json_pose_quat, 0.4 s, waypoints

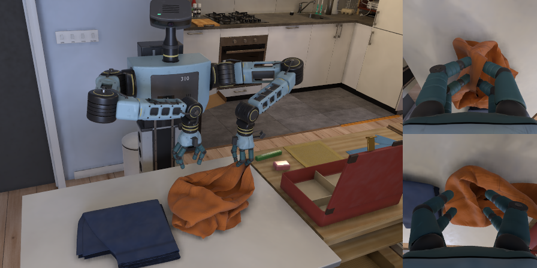R 316 -6 943, -1 0 -100, -12 99 0, 53, tips 19 -35 131, 19 34 131, -19 34 131, -19 -34 131. L 342 207 911, 0 0 -100, 100 0 0, 0, tips 19 8 128, 19 -3 127, -19 -5 128, -19 6 128. Base. Camera 1398 -405 1677, -82 34 -47, 36 93 4
{"right": {"position": [0.316, -0.006, 0.943], "rotation": [0.003, 0.061, -0.998, 0.002], "gripper": 0.053, "thumb": [0.019, -0.035, 0.131], "index": [0.019, 0.034, 0.131], "middle": [-0.019, 0.034, 0.131], "ring": [-0.019, -0.034, 0.131]}, "left": {"position": [0.342, 0.207, 0.911], "rotation": [0.001, 0.706, 0.708, 0.000], "gripper": 0.000, "thumb": [0.019, 0.008, 0.128], "index": [0.019, -0.003, 0.127], "middle": [-0.019, -0.005, 0.128], "ring": [-0.019, 0.006, 0.128]}, "base": [0.000, 0.000, 0.000]}

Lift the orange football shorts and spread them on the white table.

{"right": {"position": [0.340, -0.005, 0.920], "rotation": [0.003, 0.217, -0.976, 0.003], "gripper": 0.054}, "left": {"rotation": [0.000, 0.706, 0.709, -0.001], "thumb": [0.018, -0.014, 0.115], "index": [0.019, 0.027, 0.103], "middle": [-0.019, 0.027, 0.103], "ring": [-0.019, -0.026, 0.104]}, "base": [-0.001, 0.000, 0.000]}
